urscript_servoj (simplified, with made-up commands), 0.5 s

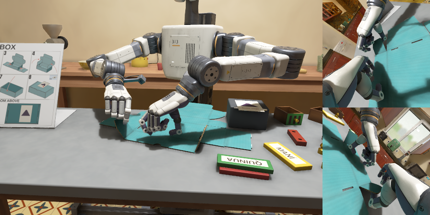R joints 71 22 -75 82 55 -36 11, 681 50 33, 34 21 -92, 56 74 38, 30, tips 16 16 107, 16 77 107, 6 44 75, -10 40 66, -21 39 59. L joints 80 44 -83 83 92 -49 -20, 654 166 17, 9 -1 -100, -58 81 -6, 30, tips 16 -16 107, 16 -77 107, 6 -43 75, -10 -40 67, -22 -39 60. Torso joints 578. Base. Camera 1151 444 287, -83 -46 -31, -49 87 1
right: servoj([1.2359, 0.3841, -1.3146, 1.4250, 0.9557, -0.6352, 0.1844])
right: rq_move(177)
right: set_thumb([0.016, 0.016, 0.107])
right: set_index([0.016, 0.077, 0.107])
right: set_middle([0.006, 0.044, 0.075])
right: set_ring([-0.010, 0.040, 0.066])
right: set_little([-0.021, 0.039, 0.059])
left: servoj([1.3951, 0.7639, -1.4559, 1.4481, 1.6053, -0.8552, -0.3540])
left: rq_move(176)
left: set_thumb([0.016, -0.016, 0.107])
left: set_index([0.016, -0.077, 0.107])
left: set_middle([0.006, -0.043, 0.075])
left: set_ring([-0.010, -0.040, 0.067])
left: set_little([-0.022, -0.039, 0.060])
set_torso([0.578])
set_base([0.000, 0.000, 0.0000])

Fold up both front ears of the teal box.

right: servoj([1.2369, 0.4095, -1.3323, 1.3622, 1.3585, -0.4606, -0.2659])
right: rq_move(176)
right: set_thumb([0.017, 0.016, 0.107])
right: set_index([0.016, 0.078, 0.107])
right: set_ring([-0.010, 0.040, 0.067])
left: servoj([1.3798, 0.7616, -1.4618, 1.3823, 1.7409, -0.9596, -0.5365])
left: rq_move(178)
left: set_index([0.016, -0.078, 0.107])
left: set_ring([-0.010, -0.041, 0.066])
left: set_little([-0.021, -0.039, 0.059])
set_base([0.000, 0.000, -0.0002])
